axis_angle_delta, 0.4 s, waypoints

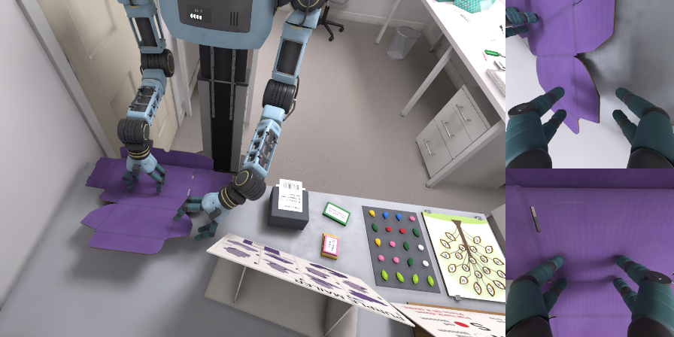R 408 -185 801, 16 0 -99, -1 100 0, 70, tips 19 -43 131, 19 43 131, -19 43 131, -19 -43 131. L 553 -3 853, 30 -70 -64, 35 71 -61, 70, tips 18 43 131, 19 -43 131, -19 -43 131, -19 43 131. Base. Camera 860 129 1582, -59 4 -81, -8 99 10

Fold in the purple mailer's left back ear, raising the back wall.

right position: -0.1 0.0 -0.7; rotation: 0.21 -0.96 0.21 0.4; gripper: 5.5; thumb: -0.1 0.4 0.0; index: 0.0 -0.5 0.1; middle: 0.0 0.0 0.0; ring: 0.0 0.0 0.0
left position: 0.0 -4.4 0.4; rotation: -0.03 -0.03 -1.00 0.6; gripper: 6.9; thumb: 0.0 -0.1 0.0; index: 0.0 0.1 0.0; middle: 0.0 0.1 0.0; ring: 0.0 0.0 0.0
base: 0.0 0.0 0.0
